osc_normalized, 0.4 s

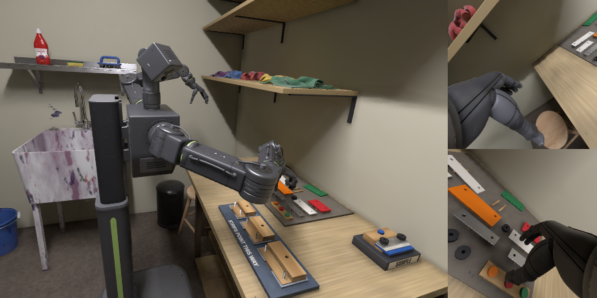R 558 -206 99, 0 -1 -100, 100 -8 0, 61, tips 12 3 105, 20 76 105, 6 76 105, -8 34 55, -18 33 50. L 379 449 372, 0 0 -100, -100 0 0, 81, tips 13 10 103, 18 -89 104, 3 -90 105, -11 -90 102, -24 -88 86. Base. Camera -57 -939 559, 39 87 -31, 92 -39 6

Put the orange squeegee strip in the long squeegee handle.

[0.341, 0.506, -0.012, 0.010, -0.017, 0.002, -0.51, 0.000, 0.000, 0.000, 0.000, 0.000, 0.000, 0.000, 0.000, 0.000, 0.000, 0.000, 0.000, 0.000, 0.000, 0.000, 0.000, 0.004, -0.001, 0.000, 0.000, 0.000, -1.00, 0.000, 0.000, 0.000, 0.000, 0.000, 0.000, 0.000, 0.000, 0.000, 0.000, 0.000, 0.000, 0.000, 0.000, 0.000, 0.000, 0.000, 0.000]
